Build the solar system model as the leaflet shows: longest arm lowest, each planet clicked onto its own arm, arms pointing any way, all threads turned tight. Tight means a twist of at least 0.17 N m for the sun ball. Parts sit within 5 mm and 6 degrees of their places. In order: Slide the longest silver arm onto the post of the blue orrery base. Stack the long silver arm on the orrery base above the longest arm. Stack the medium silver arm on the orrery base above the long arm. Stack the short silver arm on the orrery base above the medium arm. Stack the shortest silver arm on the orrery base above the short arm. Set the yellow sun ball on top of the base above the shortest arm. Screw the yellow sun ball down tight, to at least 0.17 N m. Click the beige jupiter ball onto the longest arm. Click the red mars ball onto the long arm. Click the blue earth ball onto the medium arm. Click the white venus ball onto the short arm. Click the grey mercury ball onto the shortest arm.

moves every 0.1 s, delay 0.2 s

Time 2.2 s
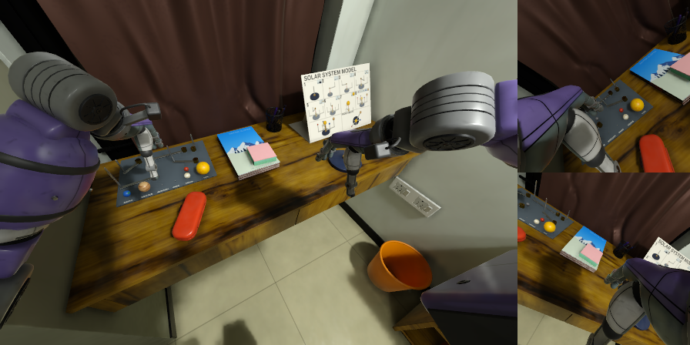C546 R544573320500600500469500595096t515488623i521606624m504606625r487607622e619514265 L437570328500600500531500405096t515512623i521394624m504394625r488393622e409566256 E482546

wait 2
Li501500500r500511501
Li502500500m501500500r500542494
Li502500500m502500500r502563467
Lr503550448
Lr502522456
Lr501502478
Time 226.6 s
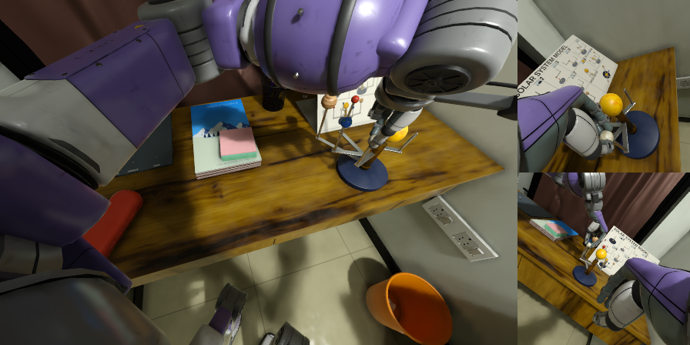C555 R608552249491597524466474591015t515532625i521561626m504561626r488562622e598528149 L558560312503600502446504416013t514469624i524442625m506438625r490457556e475523322 E530555

L500501500t502488496
hold
Lt503485496i499507498m500508497
L500504500t503479493i498510497m499511495
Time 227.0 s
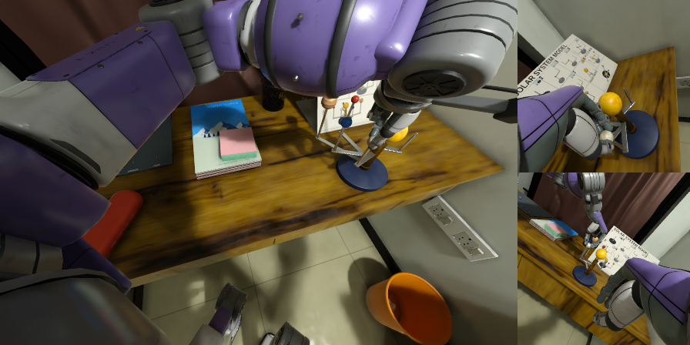C555 R608552249491597524466474591015t515532625i521561626m504561626r488562622e598528149 L558561312503600502446504416013t514468624i524442625m506438625r490457556e475523322 E530555

L500507500t503478493
L500510500i498510496
L500512500i498510496
L500511501
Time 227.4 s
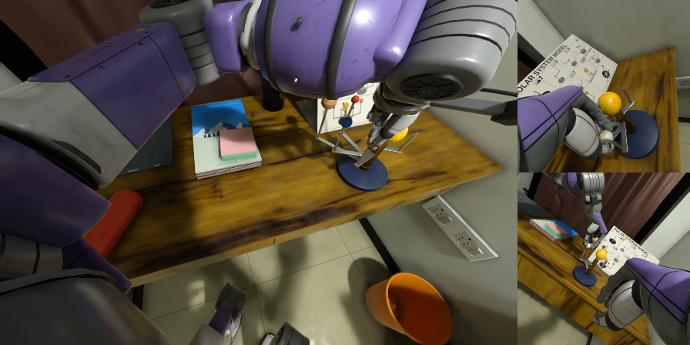C555 R608552249491597524466474591015t515532625i521561626m504561626r488562622e598528150 L558561312504600503446504416012t515468624i524443626m505439625r490457556e475524322 E530555

hold
L500510501499500501500
hold
L500509501
L500504501e500498500
L500499501e500495500
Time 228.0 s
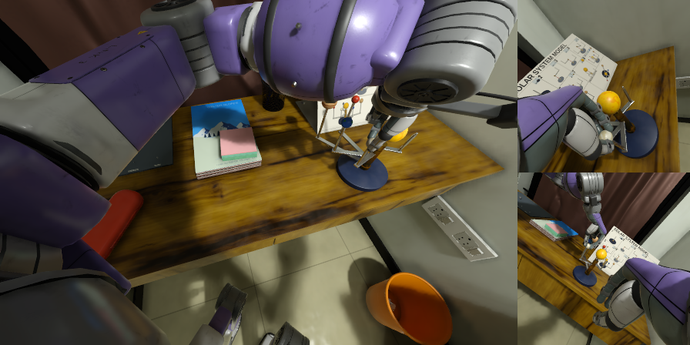C555 R608552249491597524466474591015t515532625i521561626m504561626r488562622e599528150 L558562312504600502446504416012t514469624i524444625m505440624r490457556e475525323 E530555

L500495501
L500493501
L500494500t502483494m500509496
Lt502481493i497511495m500510495
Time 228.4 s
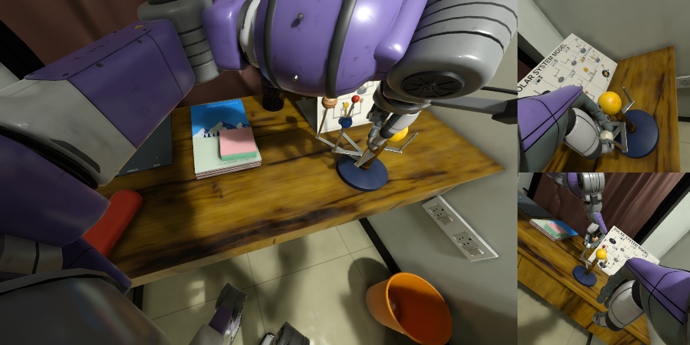C555 R608552249491597524466474591015t515532625i521561626m504561626r488562622e598528149 L558561312503600502446503416011t515468624i524443625m505439625r490457556e474523322 E530555

Lt502483494i497510496m500510496
Lt502481493i497511496
L500500500t503480493i498512496m500511495
L500502500
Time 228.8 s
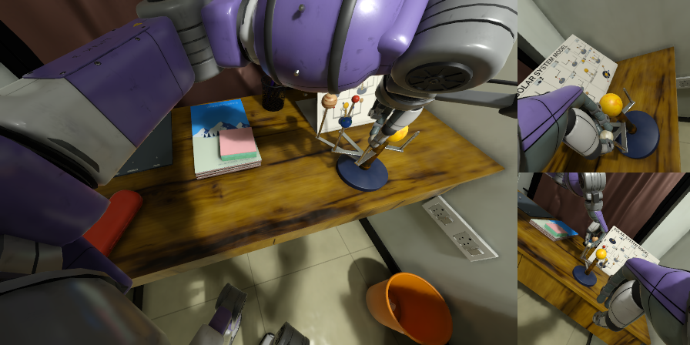C555 R608552249491597524466474591015t515532625i521561626m504561626r488562622e598528149 L558560312503600502446503416012t514467624i524442625m505439625r490457556e475522322 E530555

L500505500t502485495i498509497m500509496
Lt500495499i499503499m500503499
Lt500501500i499499500m500499500
Li499498500m500498500
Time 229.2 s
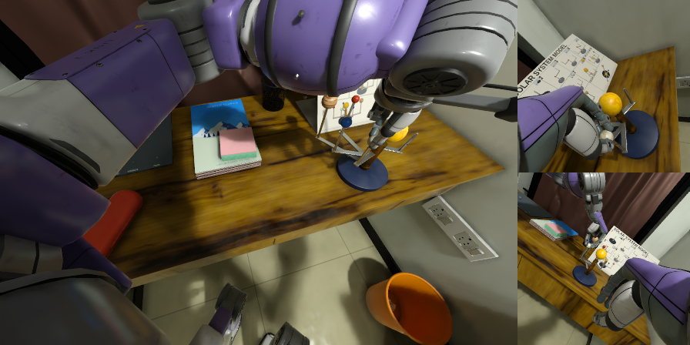C555 R608552249491597524466474591015t515532625i521561626m504561626r488562622e598528149 L558561312503600502446503416012t514468624i524443626m505439625r490457556e475523322 E530555

Lt500501500i499497500m500498500
Lt500502500i500497500m500498500
Lt500505500i500493500m500495500r500501502
Lt501509500i500488500m500491500r500501505
Lt501506500i500491500m501493500r500503506
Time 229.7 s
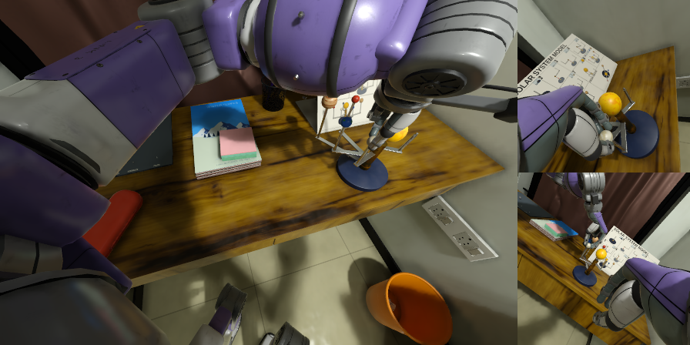C555 R608552249491597524466474591015t515532625i521561626m504561626r488562622e598528149 L558561312503600502446503416017t514470625i523439626m505436625r490457556e475523322 E530555

Lm501497500r500502506
Lr500501505
hold
Lr500500502
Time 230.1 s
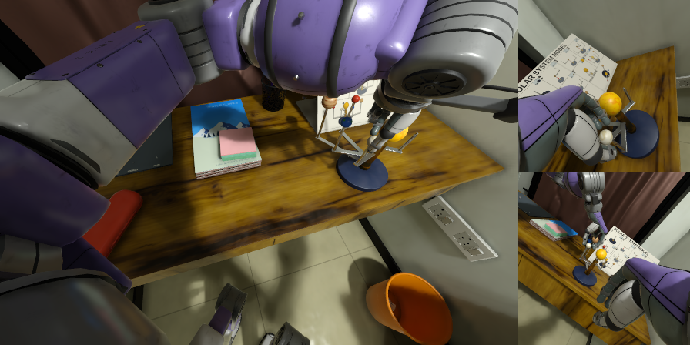C555 R608552249491597524466474591015t515532625i521561626m504561626r488562622e598528149 L558561312503600502446503416034t515477625i524429626m506428625r490460562e475523322 E530555

hold
L500498500
L500491500
L497484502
L482485511
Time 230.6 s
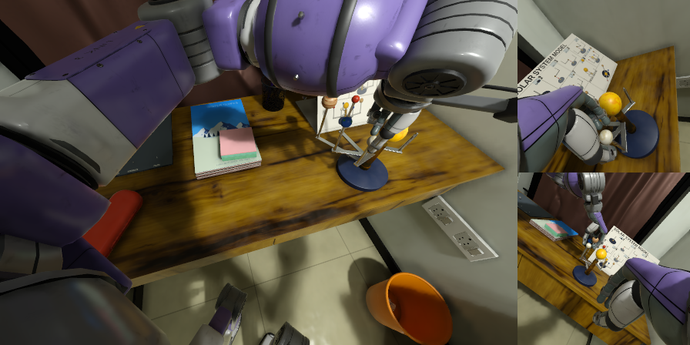C555 R608552249491597524466474591015t515532625i521561626m504561626r488562622e598528149 L558561312503600502446503416034t515478625i524429626m506428625r490460566e475523322 E530555

L465491521500501500500t500497500i500503500m500503500e459495508
L454497527t500494499i500504499m500503499
L450499528500502500500t500498500i500502500m500502500
L449501527m500501500
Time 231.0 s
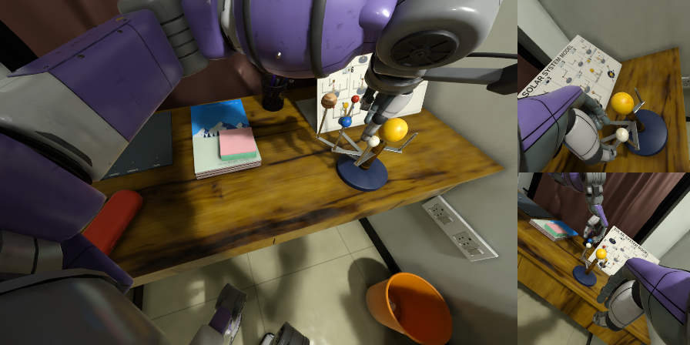C555 R608552249491597524466474590015t515532625i521561626m504561626r488562622e598528149 L551556317503600502446503416033t515477625i524429626m506429625r490460566e467521324 E530555

L450500525500501501500
L449500524499501501500e443500490
L448500524499502501500
L447500522
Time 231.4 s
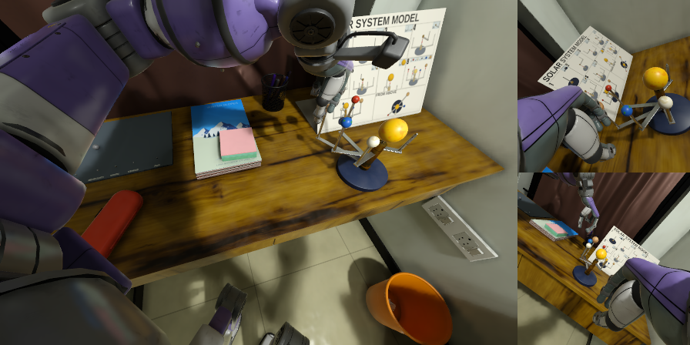C555 R608552249491597524466474590015t515532625i521561626m504561626r488562622e598528149 L530555328503600502444504417028t515475624i524431626m506431625r490460566e442523324 E530555

L445501521500501501500
L445500520500501500500
L446500518500502500500
L446499516
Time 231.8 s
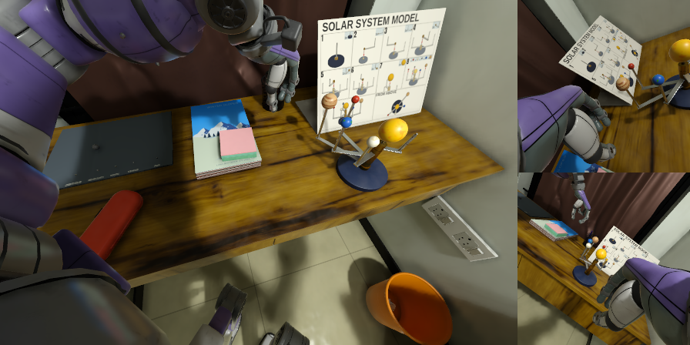C555 R608552249491597524466474590015t515532625i521561626m504561626r488562622e598528149 L508555337503600501442503418028t515475625i524431626m506431625r490460566e418524316 E530555

L444500515499501501500
L443500514499501501500
L444500512500502501500
L444500510
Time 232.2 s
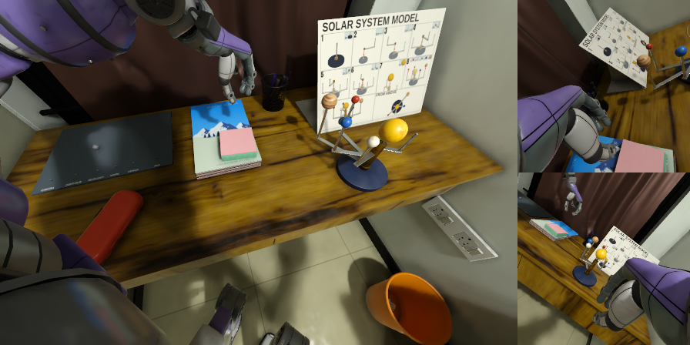C555 R608552249491597524466474590015t515532625i521561626m504561626r488562622e598528149 L485555344502600501440502420028t515475625i524431626m506431625r490460566e399524302 E530555

L444501509500501501500
L443500507499501500500e480498465
L443500506499502500500e483501466
L444500504500502501500e486500468
